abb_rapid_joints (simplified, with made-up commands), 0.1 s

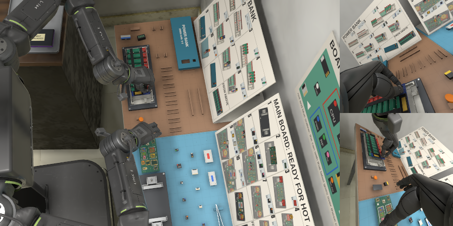R joints 83 29 -102 124 41 -63 68, 412 27 936, 0 0 -100, 76 65 0, 81, tips 13 -10 103, 18 89 104, 3 90 105, -10 90 102, -24 88 86. L joints 79 60 -105 131 27 -76 101, 454 208 912, 7 -4 -100, -97 -25 -6, 0, tips 13 -32 104, 14 -46 106, 5 -37 58, -8 -34 51, -18 -33 47. Torso joints 749. Base. Camera 417 -417 2140, 7 39 -92, 99 -16 1
T_ROB_R: MoveAbsJ [82.5,29.1,-101.9,124.0,41.1,-62.8,67.7], v10, fine, tool0;
T_ROB_R: g_MoveTo 80.6;
T_ROB_R: Set_thumb [12.6,-10.4,103.3];
T_ROB_R: Set_index [17.7,89.0,104.3];
T_ROB_R: Set_middle [3.4,89.6,105.3];
T_ROB_R: Set_ring [-10.5,89.9,102.2];
T_ROB_R: Set_little [-23.6,87.9,85.7];
T_ROB_L: MoveAbsJ [78.5,60.3,-105.0,131.2,26.9,-75.8,100.9], v10, fine, tool0;
T_ROB_L: g_MoveTo 0.0;
T_ROB_L: Set_thumb [12.7,-32.0,104.4];
T_ROB_L: Set_index [13.5,-45.8,106.0];
T_ROB_L: Set_middle [5.3,-36.8,57.6];
T_ROB_L: Set_ring [-8.2,-34.4,51.5];
T_ROB_L: Set_little [-17.8,-32.7,46.8];
Set_torso [748.6];
Set_base [0.0,0.0,0.0];

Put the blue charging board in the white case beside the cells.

T_ROB_R: Set_thumb [12.5,-10.3,103.3];
T_ROB_R: Set_index [17.8,89.0,104.3];
T_ROB_R: Set_middle [3.3,89.6,105.3];
T_ROB_R: Set_ring [-10.6,89.9,102.2];
T_ROB_R: Set_little [-23.7,87.8,85.8];
T_ROB_L: MoveAbsJ [77.3,59.3,-107.1,129.4,24.2,-74.2,102.7], v100, fine, tool0;
T_ROB_L: g_MoveTo 0.1;
T_ROB_L: Set_thumb [13.4,-37.3,102.7];
T_ROB_L: Set_index [14.3,-39.9,104.2];
T_ROB_L: Set_middle [5.2,-36.8,57.8];
T_ROB_L: Set_ring [-8.3,-34.0,51.6];
T_ROB_L: Set_little [-17.6,-32.7,47.1];
Set_base [0.0,-0.2,0.0];
